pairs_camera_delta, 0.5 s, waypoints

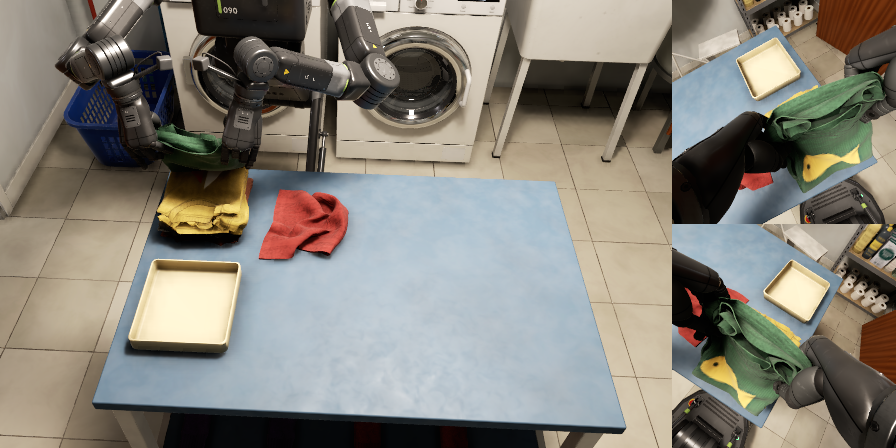R -365 -164 1338, 23 31 92, 8 94 -33, 2, tips 16 35 123, 22 52 126, 3 52 128, -12 42 118, -28 88 110. L -228 -162 1338, -26 30 92, 10 -94 33, 0, tips 25 -59 116, 20 -74 125, 5 -37 120, -12 -55 121, -28 -84 110. Base. Camera 1034, 2 -69 -73

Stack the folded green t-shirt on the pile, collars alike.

R: position x=-1 y=+17 z=+0 rotation rx=+4.9 ry=+0.1 rz=+0.0 grip=-2 thumb thumb_x=+6 thumb_y=+42 thumb_z=-24 index index_x=-4 index_y=-30 index_z=-16 middle middle_x=+3 middle_y=-19 middle_z=-11 ring ring_x=+0 ring_y=+0 ring_z=+0 little little_x=+0 little_y=+0 little_z=+0 | L: position x=+0 y=+18 z=+1 rotation rx=+4.9 ry=+0.1 rz=+0.1 thumb thumb_x=-3 thumb_y=-21 thumb_z=-15 index index_x=+1 index_y=+19 index_z=-4 middle middle_x=+1 middle_y=+3 middle_z=-2 ring ring_x=+0 ring_y=+0 ring_z=+0 little little_x=+0 little_y=+0 little_z=+0 | base forward=+0 left=+0 turn_left=+0.0
